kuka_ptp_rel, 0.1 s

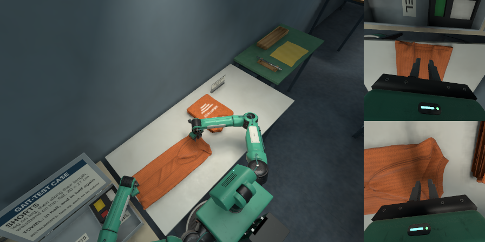R joints 74 52 -82 103 -101 88 52, 572 -276 873, -1 -1 -100, 0 -100 1, 20. L joints 101 60 -107 113 -93 77 136, 551 315 944, 10 1 -99, 99 -11 10, 22. Torso joints 616. Base. Camera 49 278 2240, 44 -35 -82, -67 -74 -4

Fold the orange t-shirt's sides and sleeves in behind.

R: PTP_REL {A1 -0.43, A2 0.98, A3 0.00, A4 2.57, A5 -0.27, A6 0.03, A7 1.59}
